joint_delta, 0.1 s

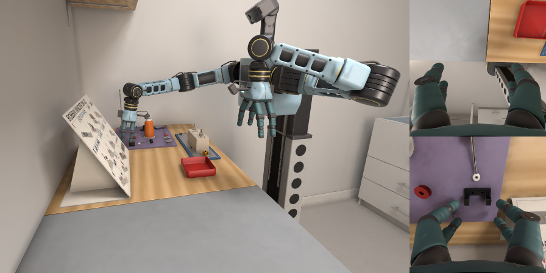R joints 76 25 -78 55 -109 79 124, 642 -204 50, 18 -1 -98, 7 100 0, 62, tips 18 -39 131, 19 39 131, -19 39 131, -19 -39 131. L joints 97 104 -75 138 -75 106 -54, 285 361 219, 0 0 -100, 0 -100 0, 112, tips 19 66 131, 19 -66 131, -19 -66 131, -19 66 131. Torso joints 679. Base. Camera 658 1001 406, -30 -91 -29, -95 31 2

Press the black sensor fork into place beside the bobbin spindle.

R487495496490496483493501t500500500i500500500m500500500r500500500 B500500500
